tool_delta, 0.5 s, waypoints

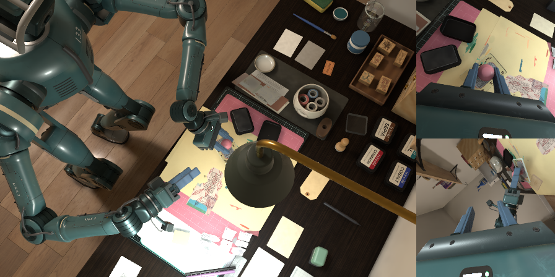R -30 1101 317, 76 9 65, -34 90 27, 52. L 76 1246 448, 62 76 -20, -30 -1 -96, 32. Base. Camera 1312, 1 94 35, 100 -1 0

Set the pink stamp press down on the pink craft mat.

R500500500 L508480513527500468468 B500500500
